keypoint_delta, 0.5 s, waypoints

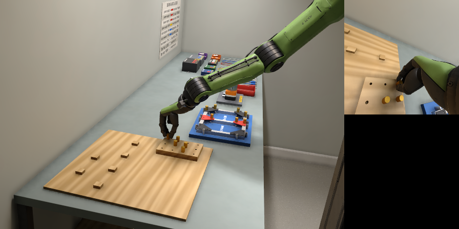R 25 541 1199, 0 100 0, -74 0 68, 7, tips 15 34 125, 24 57 126, 6 55 126, -10 41 66. Base. Camera 592, 3 36 93, 100 -7 0

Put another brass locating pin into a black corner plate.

R507468500490501504505501500t501514496i498493497m500496497r500500495
